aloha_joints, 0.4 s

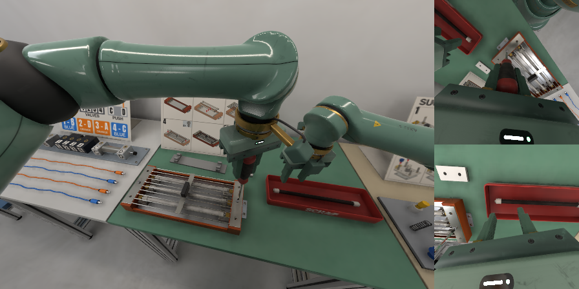R joints 84 65 -72 129 -134 119 25, 393 -272 100, 0 1 -100, -5 -100 -1, 46. L joints 118 -5 -89 93 142 -109 -34, 368 -101 202, 0 0 -100, -24 97 0, 29. Torso joints 282. Base. Head -8 43. Camera 172 -11 472, 73 -10 -68, -13 -99 0
[2.052, -0.079, -1.546, 1.616, 2.484, -1.895, -0.600, 0.26, 1.458, 1.135, -1.251, 2.247, -2.331, 2.081, 0.432, 0.41, 0.282, 0.000, 0.000, 0.000, -0.132, 0.746]

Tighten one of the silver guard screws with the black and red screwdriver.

[2.254, -0.089, -1.735, 1.618, 2.571, -1.630, 0.160, 0.00, 1.458, 1.135, -1.251, 2.247, -2.331, 2.080, 0.432, 0.41, 0.282, 0.000, 0.000, 0.000, -0.129, 0.746]
